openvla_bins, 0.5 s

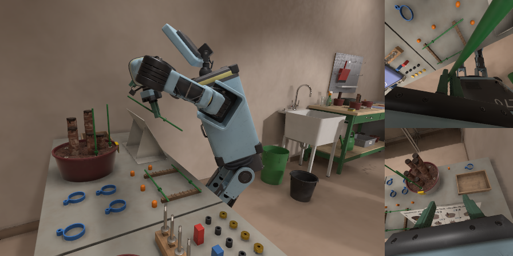R -398 -287 1406, -56 81 -16, -56 -23 79, 64. L -166 -61 1001, 26 95 16, 28 -24 93, 7. Base. Camera 1301, 4 -97 -25

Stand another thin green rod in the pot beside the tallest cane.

128 128 128 128 128 128 149 119 105 124 132 109 133 0 128 128 128
